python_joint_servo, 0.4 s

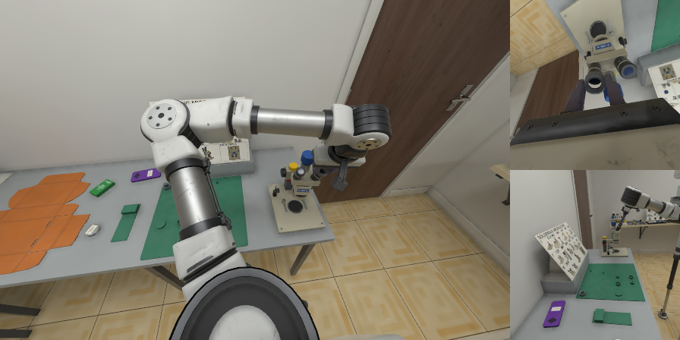R joints -25 109 73 128 90 93 85, 582 -263 309, 41 -8 -91, 19 98 0, 35. Torso joints 635. Base. Camera 250 -11 678, 69 -9 -72, -13 -99 0
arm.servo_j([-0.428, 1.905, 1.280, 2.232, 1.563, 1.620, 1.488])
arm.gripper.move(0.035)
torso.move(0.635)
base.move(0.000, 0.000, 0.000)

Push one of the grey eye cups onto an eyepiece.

arm.servo_j([-0.426, 1.898, 1.296, 2.231, 1.578, 1.611, 1.492])
arm.gripper.move(0.025)
